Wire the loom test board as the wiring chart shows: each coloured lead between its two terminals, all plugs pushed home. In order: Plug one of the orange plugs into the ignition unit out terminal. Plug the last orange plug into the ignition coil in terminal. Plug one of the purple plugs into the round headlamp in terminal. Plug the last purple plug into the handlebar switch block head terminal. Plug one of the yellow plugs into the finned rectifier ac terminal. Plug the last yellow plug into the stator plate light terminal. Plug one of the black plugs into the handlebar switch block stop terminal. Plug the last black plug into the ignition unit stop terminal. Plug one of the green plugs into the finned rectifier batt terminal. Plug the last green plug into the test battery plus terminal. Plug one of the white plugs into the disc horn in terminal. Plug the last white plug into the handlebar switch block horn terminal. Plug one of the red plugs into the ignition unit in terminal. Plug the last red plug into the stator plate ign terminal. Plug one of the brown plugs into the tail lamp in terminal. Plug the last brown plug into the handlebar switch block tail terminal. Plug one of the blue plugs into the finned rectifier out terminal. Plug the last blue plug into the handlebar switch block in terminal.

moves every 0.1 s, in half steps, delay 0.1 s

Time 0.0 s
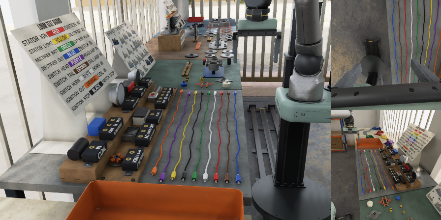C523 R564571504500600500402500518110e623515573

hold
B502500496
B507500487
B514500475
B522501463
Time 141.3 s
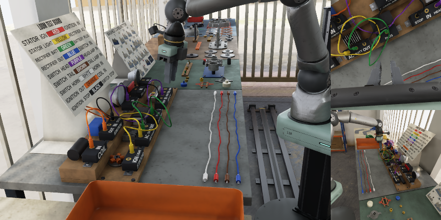C523 R498588516490599507558500582020e594521518

R522506440484528480500
R524506438484528482500
R524510436483528484500
R526512434481528484500
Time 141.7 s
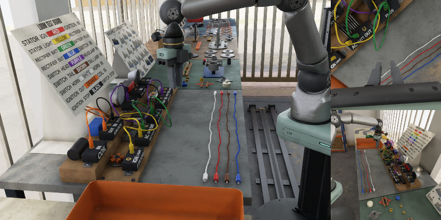C523 R503589503504600496574500567020e591524515

R524514432481528484500
R524516432479526486500
R524516432479526488500
R524516434479528488500
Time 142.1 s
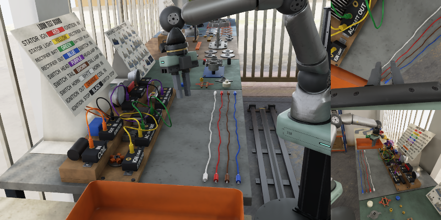C523 R508593488512597479587500550020e590524513

R522520434479528488500
R522520436477528490500
R522524436477528492500e517494494
R522528438476528494500e519494492
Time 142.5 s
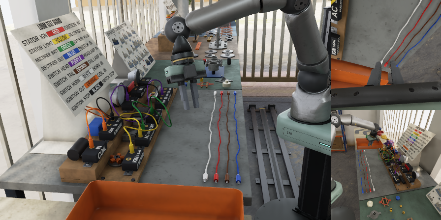C523 R513597473513591461595500530020e593524512

R518532441476528496500
R517534443476528496500
R515540445476528498500
R515544447476528498500
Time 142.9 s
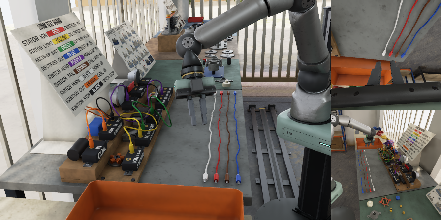C523 R517605460505582443600500509020e596523511

R512548455476526500500
R508552461478524500500
R505550470482520500500
R502546480486518503500
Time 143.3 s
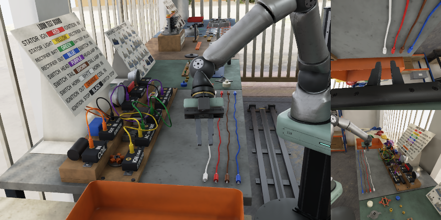C523 R519617451494572430600499490020e595523510

R501540488490514503500
R501532492492510501500
R498518496
R498506498
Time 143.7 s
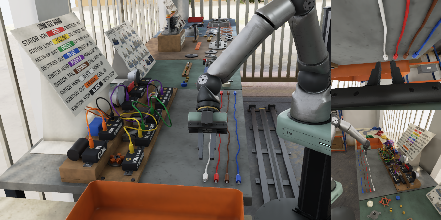C523 R519623449487567427598500483020e594525508

hold
hold
R498508482
R495518465
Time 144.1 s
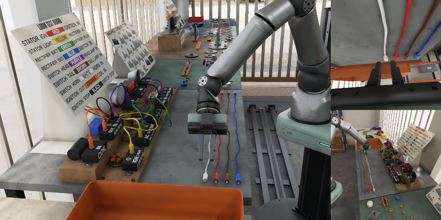C523 R519624447487567427598500483020e593526507

R496524461e493524469
R495524467
R496522474
R496516484
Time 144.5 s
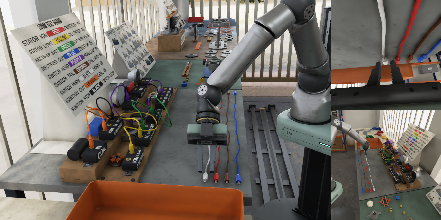C523 R518629440487567427598500483020e591531502

hold
R500502498
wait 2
R500500500500500500481
hold
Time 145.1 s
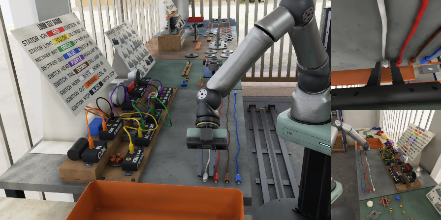C523 R517630439487567427598500483020e591532501

hold
hold
hold
hold
hold
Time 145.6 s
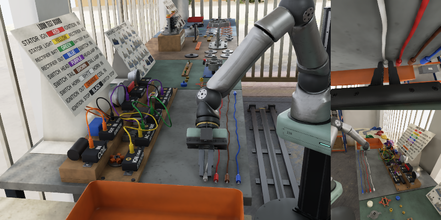C523 R517630439487567427598500483010e591532501

hold
R501480506508498499500
R501458512518494498500
R500442520524488496500
R497436528530486497500
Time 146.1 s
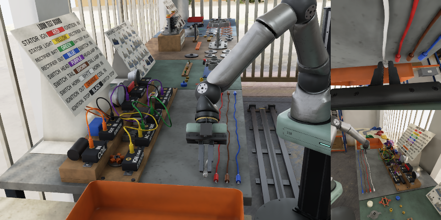C523 R518624441491573433599500486010e594528503

R494432538534484497500
R494434544534484497500
R489440551534482499500
R485442557534480501500
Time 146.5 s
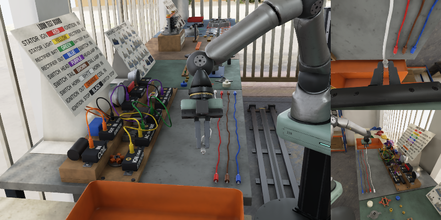C523 R516609450499588452600500498011e598526503

R482448563532480501500
R482452569532480501500e492506495
R477456574530478503500e490508497
R475460578530476505500
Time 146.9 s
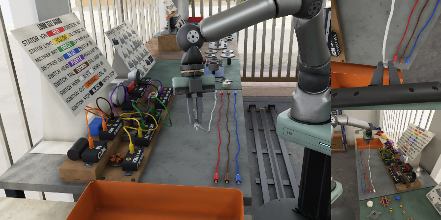C523 R512598464503597476599500513011e596527503

R472464588530476507500
R471468592530476507500
R469470598527476509500
R464474603525476508500
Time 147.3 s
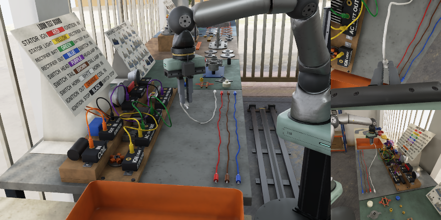C523 R506590484501600498595500531011e594527506

R466476607525476510500
R466482607523476512500
R466484605521478512500
R464488609519480512500
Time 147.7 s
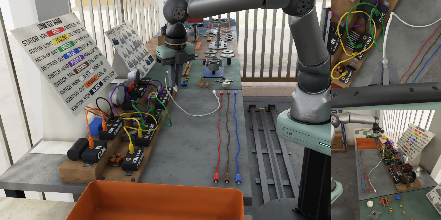C523 R499585508491598515587500549011e594524511

R466490609517480512500
R468492607517480512500e500490520
R466496605515480511500
R466498605513480511500
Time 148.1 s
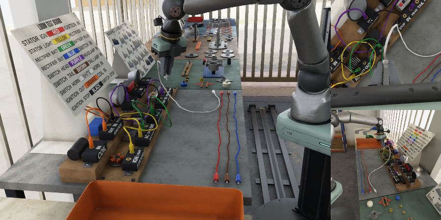C523 R491583532480595525579500562011e593522516

R468500607511482511500
R468502605511482511500
R468504604511482511500
R468506604509484511500
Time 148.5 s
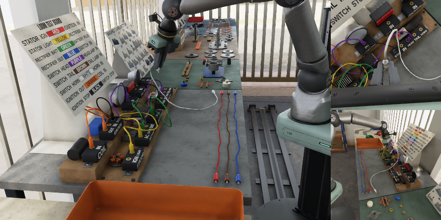C523 R484583556469590530569500572011e591520524

R468506604509484511500
R468510605509482511500
R468514604507482511500
R468518604507480513500
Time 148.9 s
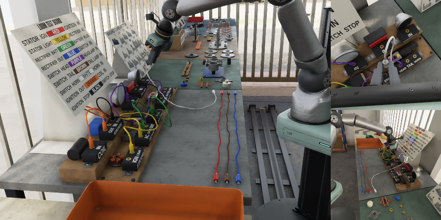C523 R477586579458585531559500581011e586520534

R471522600509480513500
R471528598507480515500
R472540586507478515500
R477546576507478513500
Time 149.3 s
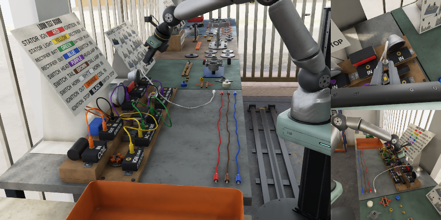C523 R471591601446579528545500589011e581521548

R483548555505480513500
R489550535503484510500
R494542518501488508500
R497534506499490506500
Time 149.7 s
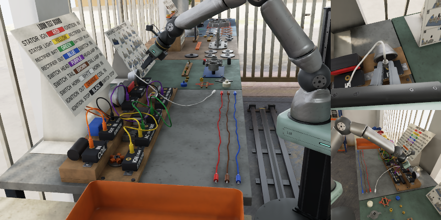C523 R467602612436573523533499594011e579523562

R500518502
hold
R498500498500500500500
hold
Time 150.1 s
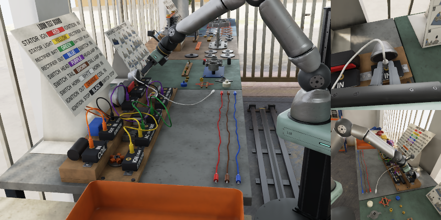C523 R467605612434572520530500596011e579523565

hold
hold
hold
hold
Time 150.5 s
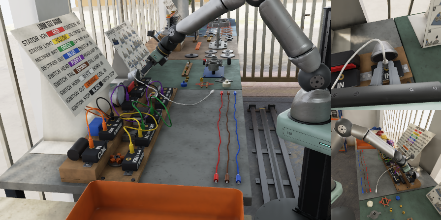C523 R467605612434572520530500596011e579523565

R500510500502500504500
R500518500503500508500
R502518500
R502514498
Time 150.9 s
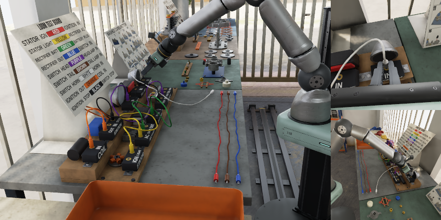C523 R467608613431569521530500595011e580523568

R500512498
R500512500
R500516500
R500520500
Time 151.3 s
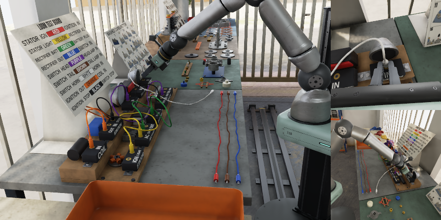C523 R467610612431569522530500595011e580524569

R500524500
R500528500
R500528500
hold
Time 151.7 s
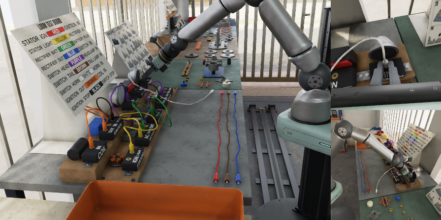C523 R467612612430568522530500595011e580524571

R502520500498500496500
hold
hold
hold
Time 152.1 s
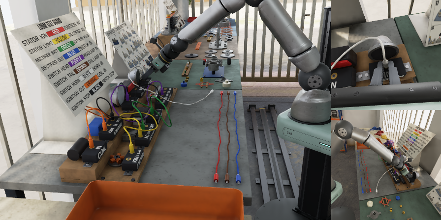C523 R467612612429567522530500596011e580524571

R502510500
R502500500
hold
R502498500
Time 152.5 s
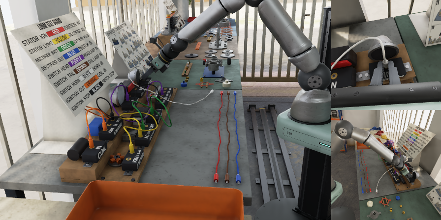C523 R467612612431569522530500596011e579524570

hold
hold
R502498500500500500510
R502498500500500500509
hold
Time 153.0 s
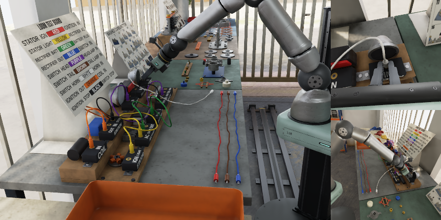C523 R467612613431569521530500596020e580524570

hold
hold
hold
R508478497498500496500
R519452494497498490500
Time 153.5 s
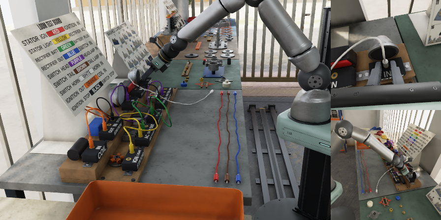C523 R468611612431569521530500596020e580523568

R525428490496492484500
R529420493494486479500
R529422493494482475500
R525432494495478471500
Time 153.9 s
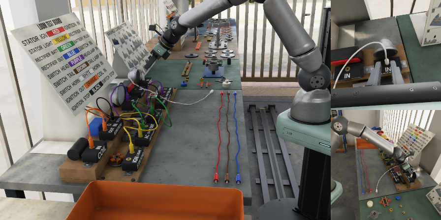C523 R473595610439578514522500598020e585519563

R522446496497476472500
R524456496497476472500
R527470492499476472500
R531482491501476472500
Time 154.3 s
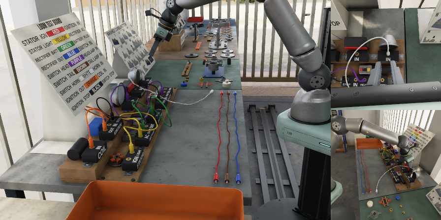C523 R479583609456590502504500600020e583521565

R537490491500476474500
R541496492500474474500
R543502490503474472500
R545506488505476472500
